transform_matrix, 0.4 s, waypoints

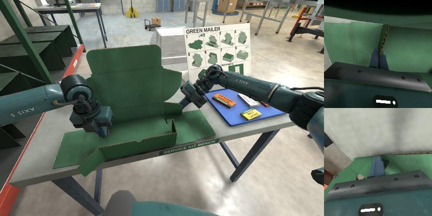R 542 -194 829, 0 70 -71, -39 -66 -65, 0. L 479 111 833, 11 -3 -99, -17 -99 1, 2. Base. Camera 109 -21 1247, 73 -18 -66, -24 -97 0
right matrix: 0.921 -0.389 -0.002 0.542 -0.275 -0.655 0.703 -0.194 -0.275 -0.647 -0.711 0.829; gripper: 0.000
left matrix: 0.979 -0.168 0.112 0.479 -0.166 -0.986 -0.030 0.111 0.116 0.011 -0.993 0.833; gripper: 0.002
base: 0.000 0.000 0.000

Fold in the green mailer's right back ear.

right matrix: 0.995 -0.053 0.079 0.501 -0.093 -0.704 0.704 -0.159 0.018 -0.708 -0.706 0.828
left matrix: 0.980 -0.170 0.100 0.478 -0.168 -0.985 -0.032 0.112 0.104 0.015 -0.994 0.825; gripper: 0.003
